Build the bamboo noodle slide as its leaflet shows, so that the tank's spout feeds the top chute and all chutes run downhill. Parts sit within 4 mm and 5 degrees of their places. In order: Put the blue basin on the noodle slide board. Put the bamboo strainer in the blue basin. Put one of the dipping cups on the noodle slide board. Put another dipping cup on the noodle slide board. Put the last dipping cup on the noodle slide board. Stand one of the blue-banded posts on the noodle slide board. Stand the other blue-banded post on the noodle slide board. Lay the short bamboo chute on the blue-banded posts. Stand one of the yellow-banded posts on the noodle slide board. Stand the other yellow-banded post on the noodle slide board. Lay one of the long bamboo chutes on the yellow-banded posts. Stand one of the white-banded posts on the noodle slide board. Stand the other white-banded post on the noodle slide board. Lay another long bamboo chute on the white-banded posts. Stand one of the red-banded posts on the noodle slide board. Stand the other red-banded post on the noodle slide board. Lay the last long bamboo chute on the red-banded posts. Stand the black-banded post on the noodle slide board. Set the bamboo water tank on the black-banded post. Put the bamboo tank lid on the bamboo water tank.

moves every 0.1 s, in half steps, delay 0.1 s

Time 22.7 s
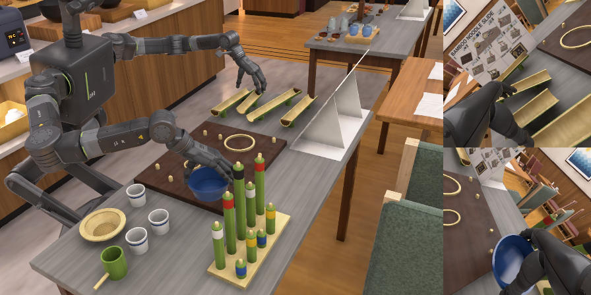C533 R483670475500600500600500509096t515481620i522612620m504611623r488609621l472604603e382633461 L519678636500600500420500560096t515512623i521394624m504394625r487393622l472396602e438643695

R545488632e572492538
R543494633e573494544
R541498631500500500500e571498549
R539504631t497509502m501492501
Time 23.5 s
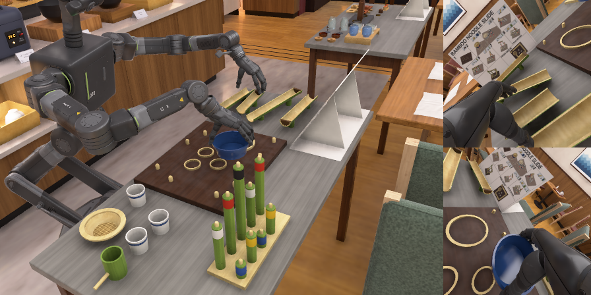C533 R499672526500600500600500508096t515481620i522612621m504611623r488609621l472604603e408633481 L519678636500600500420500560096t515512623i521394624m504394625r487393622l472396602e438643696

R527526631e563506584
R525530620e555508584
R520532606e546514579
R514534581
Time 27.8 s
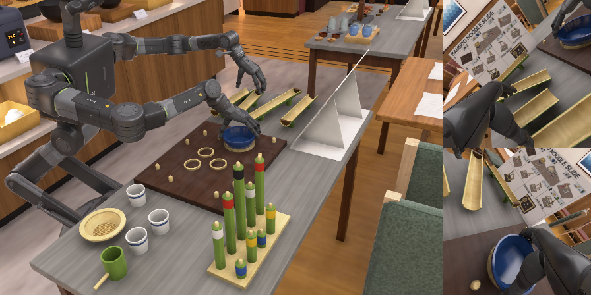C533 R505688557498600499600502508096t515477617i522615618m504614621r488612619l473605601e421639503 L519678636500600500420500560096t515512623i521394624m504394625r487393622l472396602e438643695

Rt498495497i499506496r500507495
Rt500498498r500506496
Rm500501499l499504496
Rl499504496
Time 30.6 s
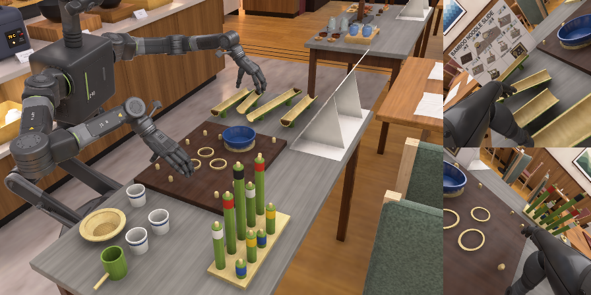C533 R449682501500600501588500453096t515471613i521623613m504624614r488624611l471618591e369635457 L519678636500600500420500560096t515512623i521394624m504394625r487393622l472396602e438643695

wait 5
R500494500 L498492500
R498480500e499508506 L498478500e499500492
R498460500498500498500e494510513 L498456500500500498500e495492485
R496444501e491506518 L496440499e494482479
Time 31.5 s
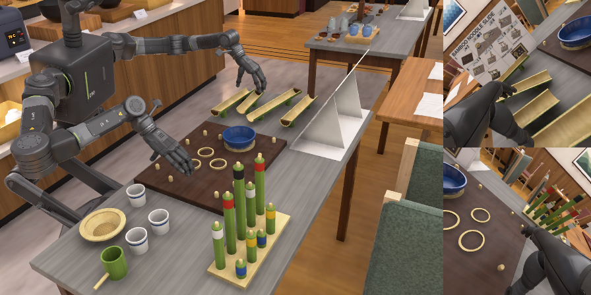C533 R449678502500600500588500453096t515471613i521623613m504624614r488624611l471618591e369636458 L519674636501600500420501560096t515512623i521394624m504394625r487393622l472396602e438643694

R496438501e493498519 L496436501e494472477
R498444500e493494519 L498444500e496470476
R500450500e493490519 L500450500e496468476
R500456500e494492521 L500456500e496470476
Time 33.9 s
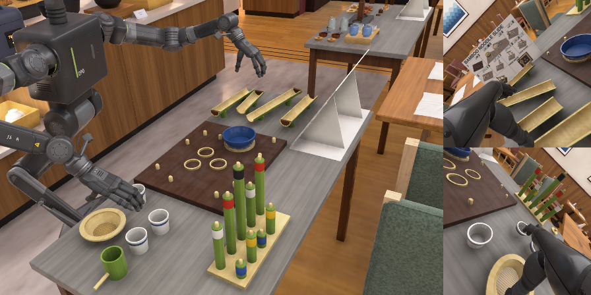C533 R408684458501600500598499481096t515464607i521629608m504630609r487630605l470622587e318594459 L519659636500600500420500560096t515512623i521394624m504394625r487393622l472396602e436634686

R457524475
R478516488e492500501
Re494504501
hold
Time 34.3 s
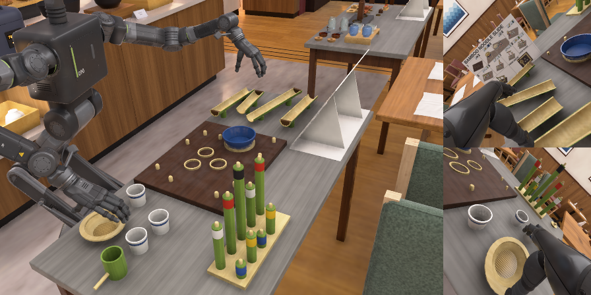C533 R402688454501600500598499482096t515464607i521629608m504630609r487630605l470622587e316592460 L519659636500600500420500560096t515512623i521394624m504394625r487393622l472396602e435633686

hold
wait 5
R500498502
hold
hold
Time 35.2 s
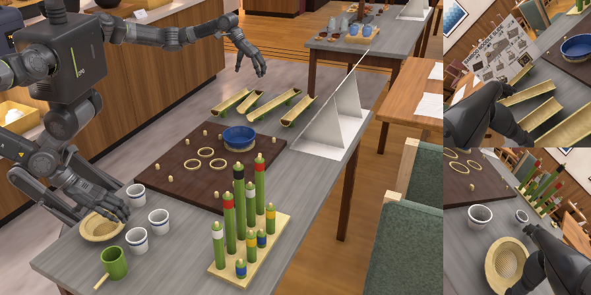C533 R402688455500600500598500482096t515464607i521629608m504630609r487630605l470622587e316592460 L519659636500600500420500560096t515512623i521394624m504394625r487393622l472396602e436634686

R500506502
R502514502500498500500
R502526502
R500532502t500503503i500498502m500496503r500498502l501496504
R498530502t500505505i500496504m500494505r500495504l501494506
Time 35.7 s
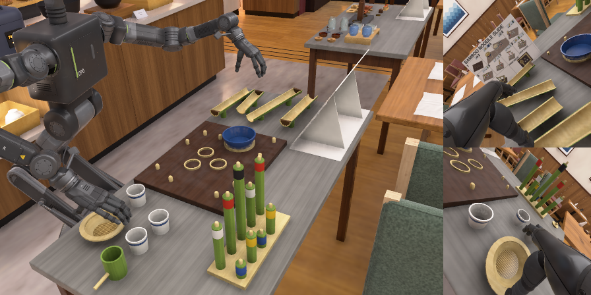C533 R403692455500600500598500483096t515465607i521629608m504630610r487630605l470622587e318595459 L519659636500600500420500560096t515512623i521394624m504394625r487393622l472396602e436634686

R500520500i500495504m500494504r500495504l501494506
R500510500t500504503i500495504m500494504r500495504l500494505
Rt500503502i500495504m500495504r500496504l500495504
Rt500503502i500496504m500496504r500496504l500495504
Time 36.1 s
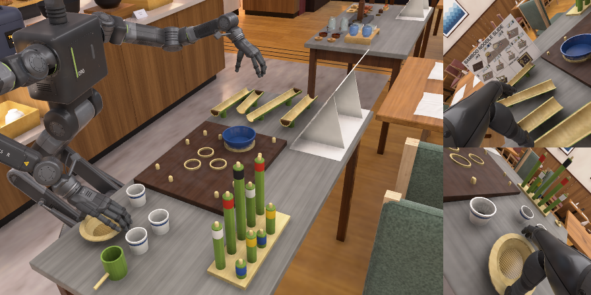C533 R403696455500600500598500483096t515470612i521623613m504622615r488624610l472611597e318598459 L519659636500600500420500560096t515512623i521394624m504394625r487393622l472396602e436634686

Rt500503502i500495504m500495504r500495504l500493504
Rt500503502i500494504m500494503r500494504l500493504
Rt500504502i500493504m500494503r500494504l500496503
Rt500502502i500494504m500499500r500495503l500500501
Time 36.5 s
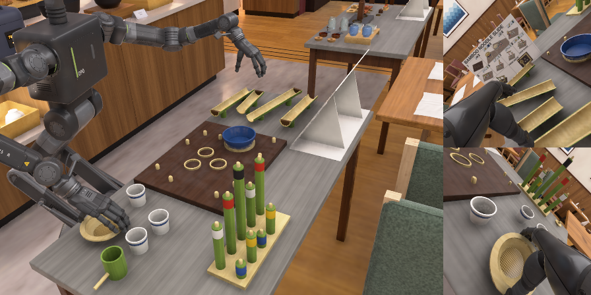C533 R403696455500600500598500483096t515473615i521617617m504617619r488618615l472603603e318598459 L519659636500600500420500560096t515512623i521394624m504394625r487393622l472396602e436634686

Rt500502501i500498501m500499500r500494504l500506497
Rt499505501i500496501m500497500
Rt499505502m500496501r500499500
Rr500497501
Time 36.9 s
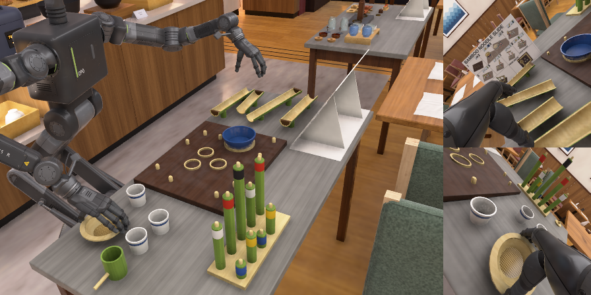C533 R403695455500600500598500483096t516477616i521616618m504617619r487613619l473606601e318598459 L519659636500600500420500560096t515512623i521394624m504394625r487393622l472396602e436634686

Rt498502501i500495503
Rr501498501
R500494502
R507476505
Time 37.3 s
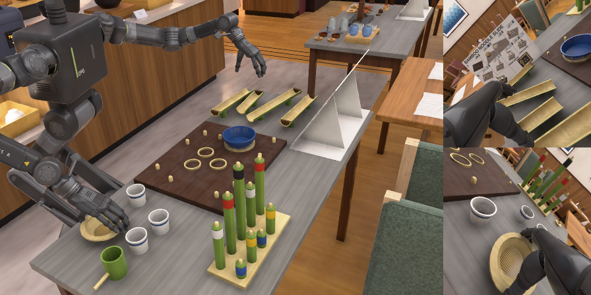C533 R403695455500600500598500483096t516477617i521617618m504617619r487614619l472606601e318598459 L519659636500600500420500560096t515512623i521394624m504394625r487393622l472396602e436634686

R520452513
R546430529
R571420549t497501500i500494502m500495502r501497501
R591422567
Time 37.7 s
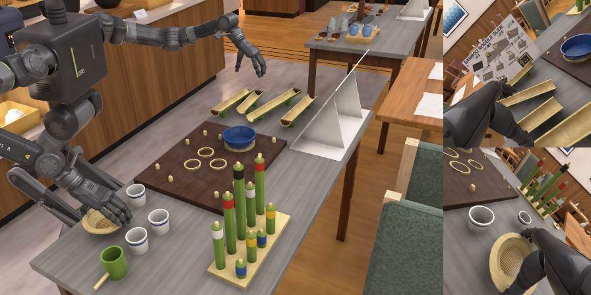C533 R408687458500600500598500482096t516477617i521617618m504617619r488614618l472607601e318597459 L519659636500600500420500560096t515512623i521394624m504394625r487393622l472396602e436634686

R598430576
R599438582
R600446586
R601452592
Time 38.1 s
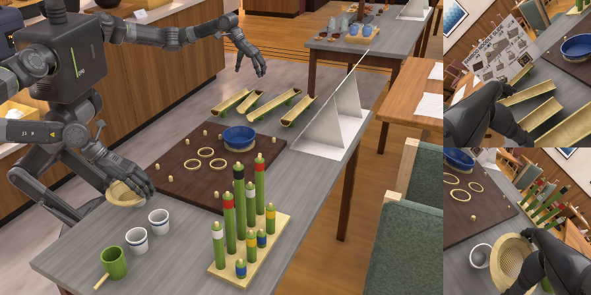C533 R427674472500600500598500482096t515477617i521616618m504617620r488613619l472607601e329615457 L519659636500600500420500560096t515512623i521394624m504394625r487393622l472396602e436634686

R602460596e631602518
R602466596
R601472600
R599478603
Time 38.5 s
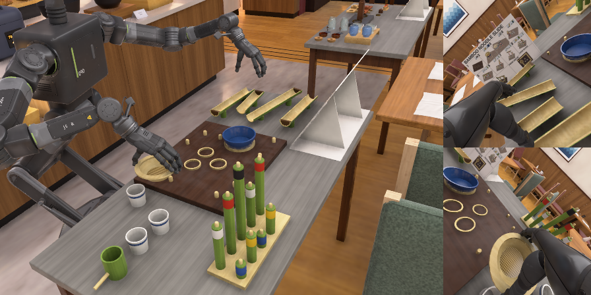C533 R447667490500600501598500482096t515477617i521616618m504617620r488613619l472607601e355633462 L519659636500600500420500560096t515512623i521394624m504394625r487393622l472396602e436634686

R597484603t499501500i499495502m500494501
R597488605
R595494605
R594500608e616506581
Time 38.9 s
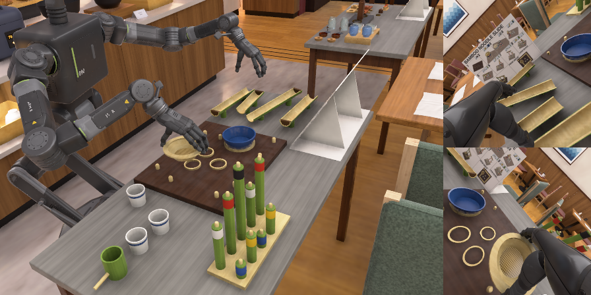C533 R466664510500600501598500482096t516476617i521616618m504616620r488613619l472607601e380639475 L519659636500600500420500560096t515512623i521394624m504394625r487393622l472396602e435634686

R594504608
R592508608
R589514606
R587522605
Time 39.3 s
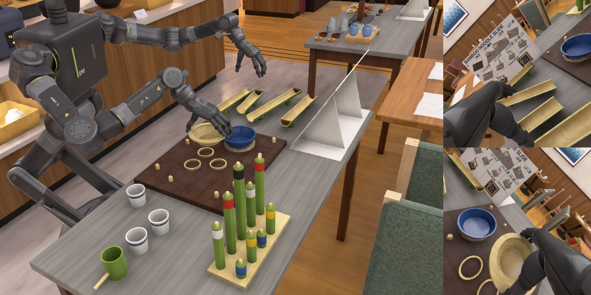C533 R484666531500600500598501482096t516476617i521616618m504616620r488613619l472607601e400639492 L519659636500600500420500560096t515512623i521394624m504394625r487393622l472396602e435634686

R585528603
R576532597500500498500
R563536582
R547538561
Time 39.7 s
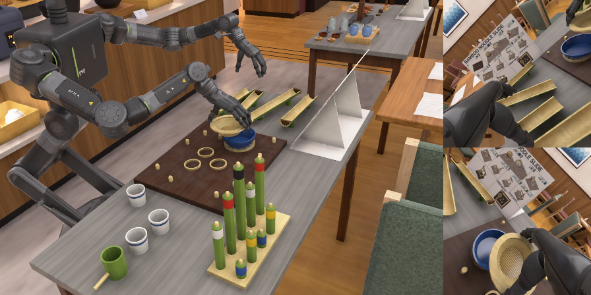C533 R500671550499600500598501482096t516476617i521616618m504616620r488613619l472607601e412637513 L519659636500600500420500560096t515512623i521394624m504394625r487393622l472396602e435634686

R531536537
R513524516
R503510504
hold
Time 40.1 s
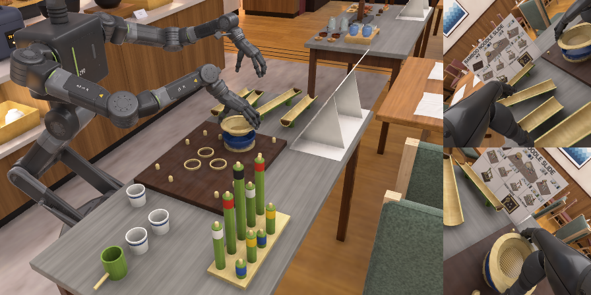C533 R505677558500600500598500482096t516476617i521616618m504616620r488613619l472607601e414637520 L519659636500600500420500560096t515512623i521394624m504394625r487393622l472396602e435634686

hold
hold
hold
R498498498
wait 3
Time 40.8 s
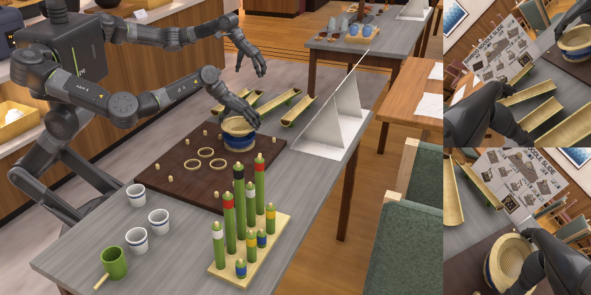C533 R506678557500600500598500482096t516476617i521616618m504616620r488613619l472607601e414638520 L519659636500600500420500560096t515512623i521394624m504394625r487393622l472396602e435634686

hold
R497498496
hold
R495496497
R496496499
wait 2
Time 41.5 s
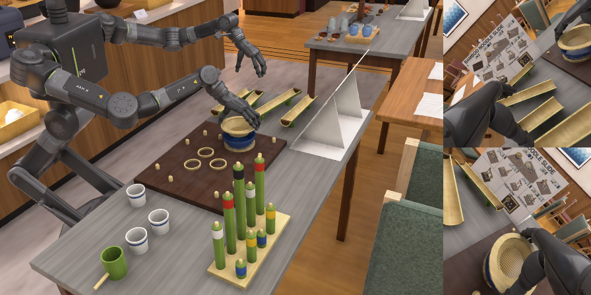C533 R505678557500600500598500482096t516476617i521616618m504616620r488613619l472607601e413638519 L519659636500600500420500560096t515512623i521394624m504394625r487393622l472396602e435634686

R498498498
R497500496504500499500
R495502497e499500492
R495506497t497502500i500494502e499500494
R498508498
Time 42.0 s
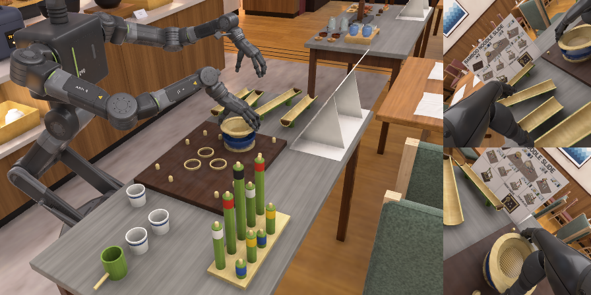C533 R505678557500600502598500482096t516476617i521616618m504616620r488613619l472607601e413638519 L519659636500600500420500560096t515512623i521394624m504394625r487393622l472396602e435634686

R498510498
R498512500
R498510500
R498510498
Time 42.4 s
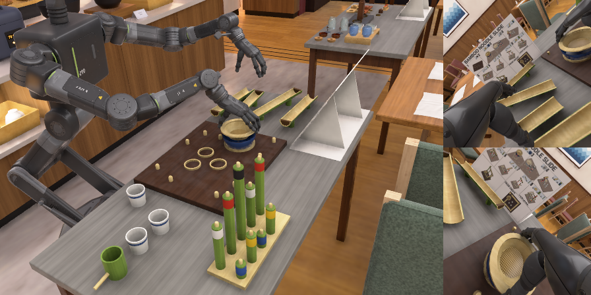C533 R505681557500600502598500482096t515476616i521615618m504616620r488613619l472607601e413639519 L519659636500600500420500560096t515512623i521394624m504394625r487393622l472396602e435634686

R498510498
R498510498
R498510498
R496510499
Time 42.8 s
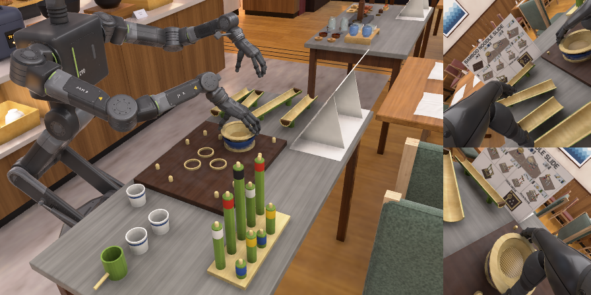C533 R505683557500600502598500482096t515476616i521615618m504616620r488613619l472607601e412640519 L519659636500600500420500560096t515512623i521394624m504394625r487393622l472396602e435634686

R496512499t499502501
R498510498
R498510498
hold
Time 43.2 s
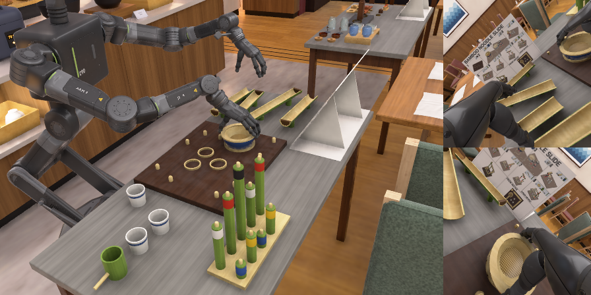C533 R505686557500600502598500482096t516476617i521615618m504616620r488613619l472607601e412641519 L519659636500600500420500560096t515512623i521394624m504394625r487393622l472396602e435634686

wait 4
Rt498501500i500497501m500498501r500499500l500501500
Rt499500500i500500501m500500501r500500501
Rt498499499i500501499m500501499r500501499
Rt497498499i500501499m500501498r500502499l500502499
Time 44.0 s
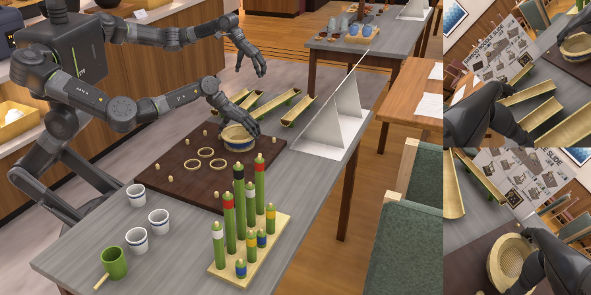C533 R505686557500600502598500482096t515476616i521617618m504618620r488614619l472607600e412641519 L519659636500600500420500560096t515512623i521394624m504394625r487393622l472396602e435634686

Rt499498498i500502498m500502498r500502498l500503498
Rt501497498i500503498m500503498r500503498l500503498
Rt502493494i500508493m500509493r500509493l500508493
Ri500508494r500512490l499512489
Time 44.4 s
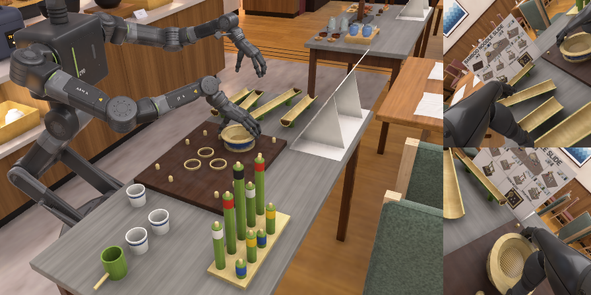C533 R505686557500600502598500482096t515472614i521619616m504620617r488617616l472610598e412641519 L519659636500600500420500560096t515512623i521394624m504394625r487393622l472396602e435634686

hold
Rl498506494
Rl499503496
hold
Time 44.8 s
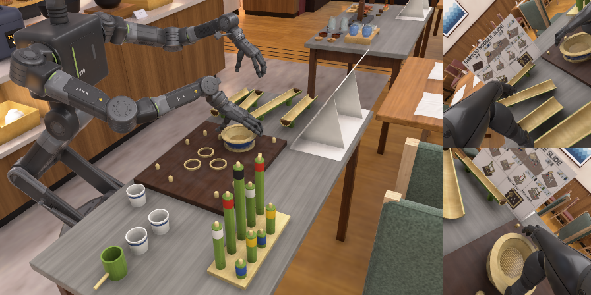C533 R505686557500600502598500482096t516467609i522627610m504627611r487628607l471621588e412641519 L519659636500600500420500560096t515512623i521394624m504394625r487393622l472396602e435634686

R498486500
R498464498
R486438488
R466422469500504500500
R440422447500508500500
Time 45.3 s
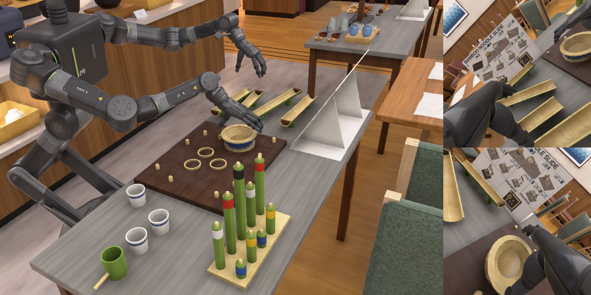C533 R505681556500600502598500482096t516467609i522627610m504628611r487628607l471621589e412640518 L519659636500600500420500560096t515512623i521394624m504394625r487393622l472396602e435634686

R421432429500510500500e464498409
R406452417500510500500
R399468410500510502500
R397484410498510502500
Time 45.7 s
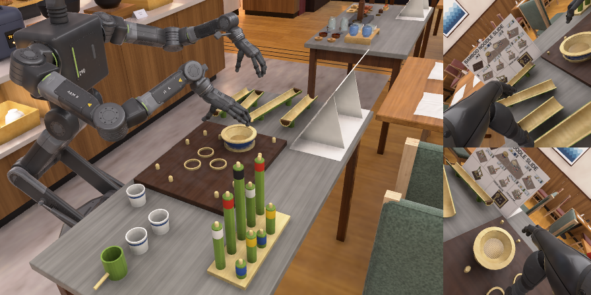C533 R489667542502600502597499476096t516467609i522627610m504628611r487628607l471621589e402640497 L519659636500600500420500560096t515512623i521394624m504394625r487393622l472396602e435634686

R399494410498510502500
R399506408498512502500
R398516406500512502500e405508419
R399524408500512502500e397502422
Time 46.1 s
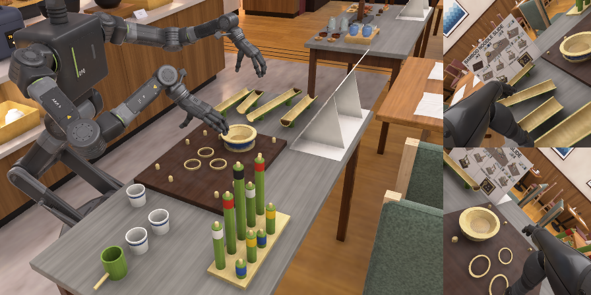C533 R470667526502600501595499469096t516467609i522627610m504628611r487628607l471621589e386643481 L519659636500600500420500560096t515512623i521394624m504394625r487393622l472396602e435634686

R401530410500510502500
R409534418500508502500
R420536427
R437530444
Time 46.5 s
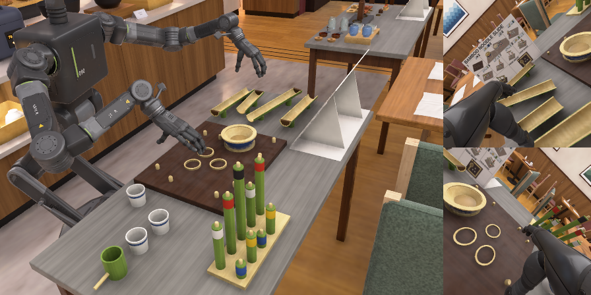C533 R453673509501600501593499463096t516467609i522627610m504628611r487628607l471621589e366643469 L519659636500600500420500560096t515512623i521394624m504394625r487393622l472396602e435634686

R452526456
R469516473
R483508487
hold
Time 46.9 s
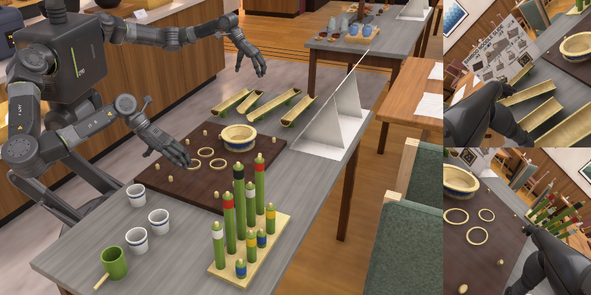C533 R444677502501600501593499463096t516467609i522627610m504628611r487628607l471621589e356640465 L519659636500600500420500560096t515512623i521394624m504394625r487393622l472396602e436634686

hold
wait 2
Ri500499501
Rt500504504i500495505m500497503r500491505l499501498
Rt501510509i501488510m501490508r500456508l501481513
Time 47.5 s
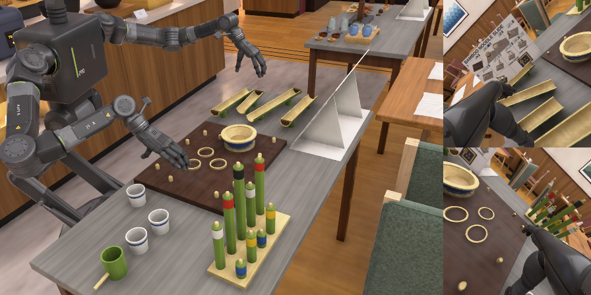C533 R444677501501600501593500463096t515468610i521625612m504627612r488626608l471620589e356640465 L519659636500600500420500560096t515512623i521394624m504394625r487393622l472396602e436634686

Rt499516512i502482512m502488510r501422485l505441513
Rt499516509i502488507m502487509r502429462l508423485
Rt500511505i501490505m501487507r503461454l506445459
Rt500505502r501489473l503479460
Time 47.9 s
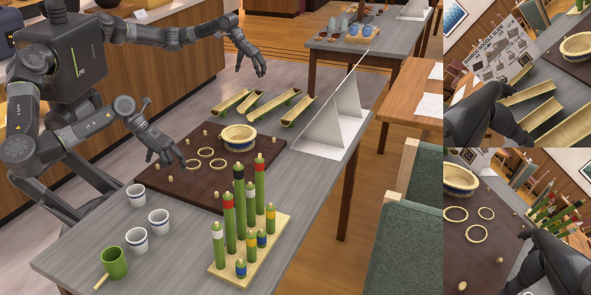C533 R444677501501600501593500463096t515486622i524609623m506611624r489542578l478541580e356640465 L519659636500600500420500560096t515512623i521394624m504394625r487393622l472396602e436634686

Rt500502501r501498490l501497484
Rr500500497l501500497
R488500492500504500500t500506501i500491501m500494500l500500497
R472506480498512500500t500511501i500486501m500489500
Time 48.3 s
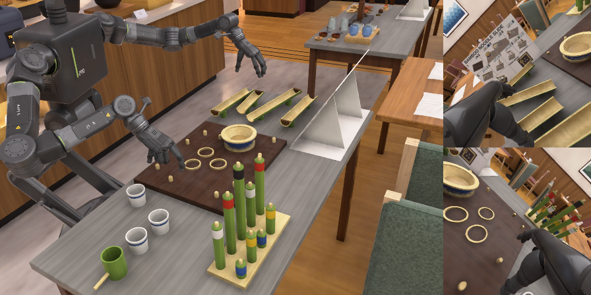C533 R444678501501600501593500462096t515489623i524603625m506605625r490540567l479539562e356640465 L519659636500600500420500560096t515512623i521394624m504394625r487393622l472396602e436634686

R449508462498524500500t500514501i500487500m500488500r500500499
R426508446500534500500t500506500i500495500m500490500
R416506437500542500500t500505500i500498500m500495500
R416510439500542502500t500504500i500498500m500499500
